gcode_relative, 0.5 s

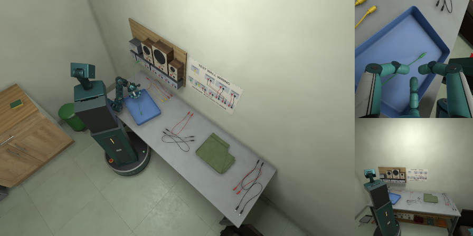R 214 -293 134, -52 -23 -82, -53 84 10, 22, tips 0 -19 137, 16 10 136, -17 10 136. Base. Camera -979 -355 1620, 50 -14 -86, -29 -96 0

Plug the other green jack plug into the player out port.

G91 G1 X-56.9 Y6.8 Z-62.6 A9.9 B0.3 C-5.7 S22.3
